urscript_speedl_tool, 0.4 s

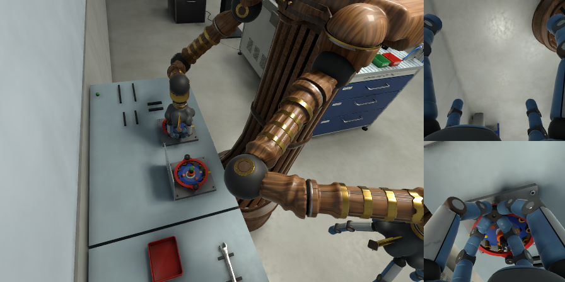R -73 845 745, 0 100 0, -73 0 68, 19, tips 0 -19 178, 19 1 178, 1 20 179, -20 0 178. L 510 653 178, 0 100 0, -85 0 52, 195, tips 0 110 179, 110 0 179, 0 -110 179, -110 0 179. Base. Camera 1763, 7 77 64, 100 -9 0

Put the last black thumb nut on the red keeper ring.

speedl(in_tool([0.000, 0.000, 0.000, 0.00, -0.01, -0.10]), a=5) # right
rq_move(229) # right
set_thumb([-0.003, -0.038, 0.020]) # right
set_index([0.029, -0.004, 0.014]) # right
set_middle([-0.002, 0.055, 0.030]) # right
set_ring([-0.032, 0.002, 0.014]) # right
speedl(in_tool([0.000, 0.000, 0.000, 0.00, 0.00, 0.00]), a=5) # left
rq_move(0) # left
set_thumb([0.000, 0.000, 0.000]) # left
set_index([0.000, 0.000, 0.000]) # left
set_middle([0.000, 0.000, 0.000]) # left
set_ring([0.000, 0.000, 0.000]) # left
set_base([0.000, 0.000, 0.000])
